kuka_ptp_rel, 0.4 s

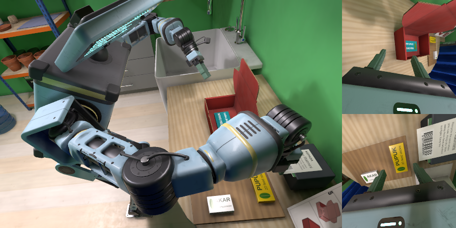R joints 137 42 -106 68 103 -88 -65, 629 -352 908, 0 1 -100, 100 -1 0, 74. L joints 127 57 -91 121 83 -46 58, 535 133 938, 43 -57 -70, -29 -82 49, 70. Torso joints 329. Base. Camera 415 -632 1460, -7 72 -69, 99 -3 -14

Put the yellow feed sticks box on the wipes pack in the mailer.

R: PTP_REL {A1 -1.80, A2 0.65, A3 -0.69, A4 0.24, A5 -0.64, A6 2.27, A7 -0.04}
R: GRIP(71.0)
L: PTP_REL {A1 0.11, A2 0.02, A3 0.06, A4 0.04, A5 0.08, A6 -0.08, A7 0.01}
